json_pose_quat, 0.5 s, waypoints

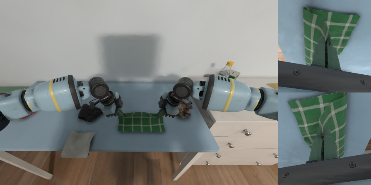R 539 -107 890, 7 34 -94, -99 -6 -10, 2. L 540 93 890, 7 -33 -94, 99 -7 9, 2. Base. Head 0 40. Camera 190 0 1341, 77 0 -64, 0 -100 0
{"right": {"position": [0.539, -0.107, 0.890], "rotation": [0.151, -0.724, 0.667, 0.090], "gripper": 0.002}, "left": {"position": [0.540, 0.093, 0.890], "rotation": [0.147, 0.725, 0.667, -0.090], "gripper": 0.002}, "base": [0.000, 0.000, 0.000], "head": [0.001, 0.698]}

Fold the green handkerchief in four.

{"right": {"position": [0.566, -0.107, 0.878], "rotation": [0.079, -0.711, 0.680, 0.162], "gripper": 0.000}, "left": {"position": [0.566, 0.093, 0.878], "rotation": [0.075, 0.710, 0.681, -0.165], "gripper": 0.000}, "base": [0.001, 0.000, 0.000]}
